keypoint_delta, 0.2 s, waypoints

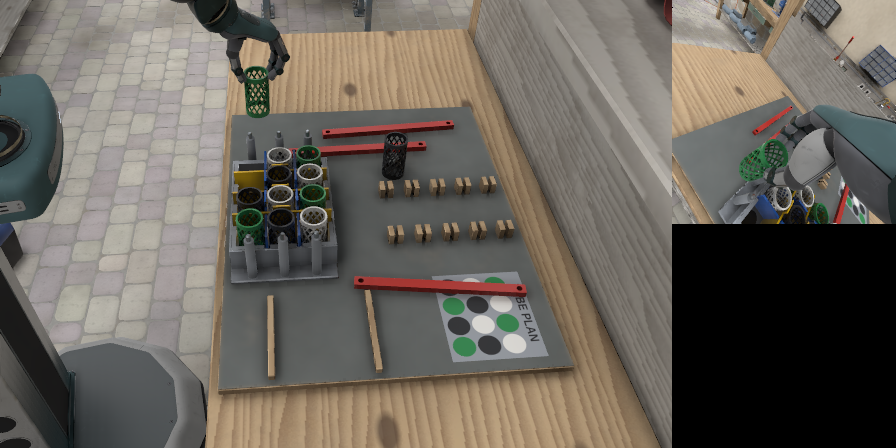R -131 616 982, -3 100 5, 92 0 39, 38, tips 15 19 124, 24 74 125, 6 71 126. Base. Camera 843, 1 71 70, 100 -2 0

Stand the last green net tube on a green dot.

R498502441512499518489499494t500506499i499496499m500498499 B500500500
